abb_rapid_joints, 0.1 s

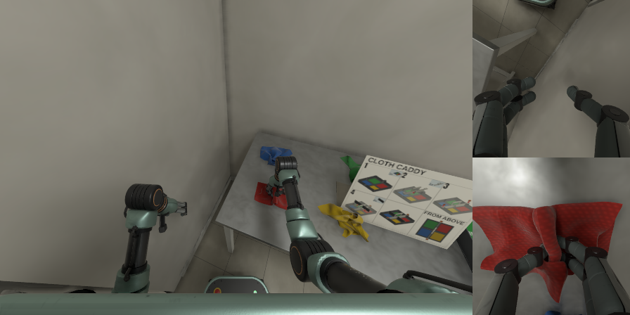R joints 19 -6 79 -6 -98 -72, 521 -196 828, 0 0 -100, 28 96 0, 0, tips 0 -8 145, 12 9 146, -12 9 146. L joints -10 4 131 4 -109 -77, 384 249 927, 21 0 -98, -17 98 -3, 44, tips 0 31 145, 12 -30 147, -12 -30 146. Torso joints 792. Base. Head 0 49. Camera 132 0 1551, 66 0 -75, 0 -100 0
T_ROB_R: MoveAbsJ [19.1,-5.8,78.7,-5.5,-97.7,-72.3], vmax, fine, tool0;
T_ROB_R: g_MoveTo 0.0;
T_ROB_R: Set_thumb [0.0,-8.2,145.1];
T_ROB_R: Set_index [11.5,8.6,146.2];
T_ROB_R: Set_middle [-11.5,9.1,146.2];
T_ROB_L: MoveAbsJ [-9.5,4.5,130.5,4.3,-108.7,-76.9], vmax, fine, tool0;
T_ROB_L: g_MoveTo 44.0;
T_ROB_L: Set_thumb [0.0,31.2,145.4];
T_ROB_L: Set_index [11.5,-30.0,146.5];
T_ROB_L: Set_middle [-11.5,-29.8,146.5];
Set_torso [791.6];
Set_base [0.0,0.0,0.0];
Set_head [0.0,48.6];

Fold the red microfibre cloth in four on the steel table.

T_ROB_R: MoveAbsJ [19.0,-6.2,83.4,-6.0,-101.8,-72.8], vmax, fine, tool0;
T_ROB_R: Set_thumb [0.0,11.8,133.7];
T_ROB_R: Set_index [11.5,-7.6,139.1];
T_ROB_R: Set_middle [-11.5,-6.7,138.8];
T_ROB_L: MoveAbsJ [-9.6,4.5,130.6,4.3,-108.7,-76.9], vmax, fine, tool0;
T_ROB_L: Set_thumb [0.0,31.5,145.3];
T_ROB_L: Set_index [11.5,-30.1,146.5];
T_ROB_L: Set_middle [-11.5,-30.0,146.4];
